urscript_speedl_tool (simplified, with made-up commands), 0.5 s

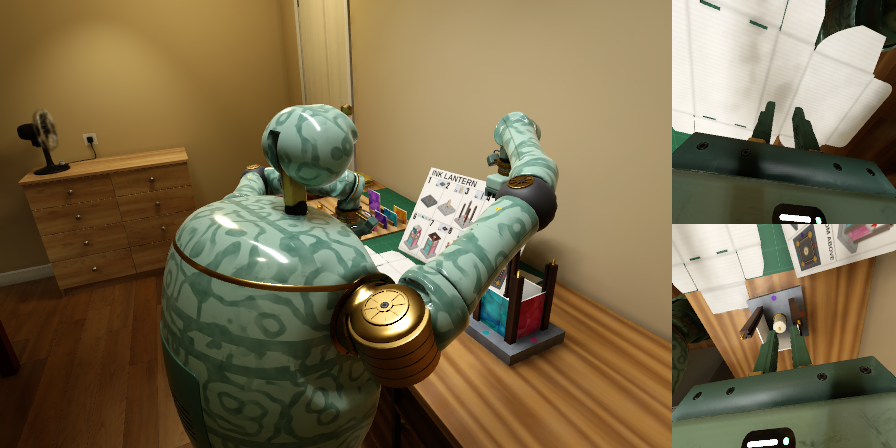R 375 400 902, 0 100 0, 91 0 41, 18. L 8 529 1010, -1 100 0, -89 -1 -46, 26. Base. Camera 660, -2 39 92, 100 6 0

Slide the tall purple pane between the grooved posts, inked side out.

right: speedl(in_tool([0.000, 0.000, 0.000, 0.00, 0.00, 0.00]), a=5)
right: rq_move(214)
left: speedl(in_tool([0.000, 0.000, 0.000, 0.00, 0.00, 0.00]), a=5)
left: rq_move(195)
set_base([-0.116, 0.168, 0.004])
